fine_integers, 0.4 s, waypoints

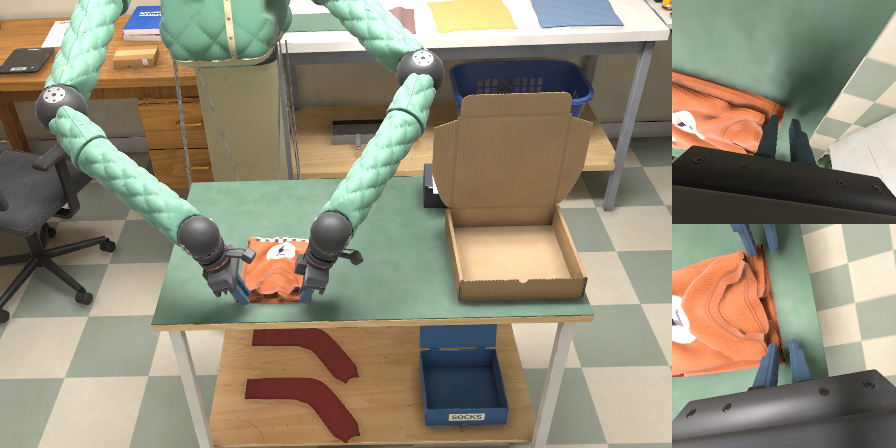R 904 123 32, -8 34 -94, 100 0 -9, 16. L 906 262 33, -9 -34 -94, 100 -1 -9, 16. Base. Camera 2073 377 1165, -78 -2 -62, 0 100 -4
90427,12297,3176,-20127,-19814,-2614,1588,90558,26200,3269,20642,20811,-4598,1634,0,0,0

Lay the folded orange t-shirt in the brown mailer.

89800,12002,4811,-20122,-19655,-2028,1588,89848,26198,4889,20683,21157,-4835,1634,-2,-1,0
